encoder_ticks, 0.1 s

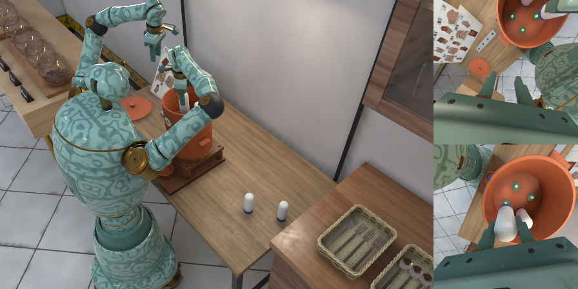R joints 133 17 -92 98 -96 114 -92, 412 -28 445, 0 0 -100, 71 70 0, 41. L joints 152 27 -103 86 -104 147 -58, 410 157 570, -6 10 -99, -85 -52 0, 39. Torso joints 277. Base. Camera -256 -1067 1429, 44 54 -72, 77 -64 -1
3561,2244,998,3158,961,3348,1002,41,3780,2359,873,3024,867,3718,1385,39,277,0,0,2048

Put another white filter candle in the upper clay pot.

3514,2254,990,3207,940,3299,1058,36,3780,2359,873,3025,867,3718,1385,39,277,0,0,2048
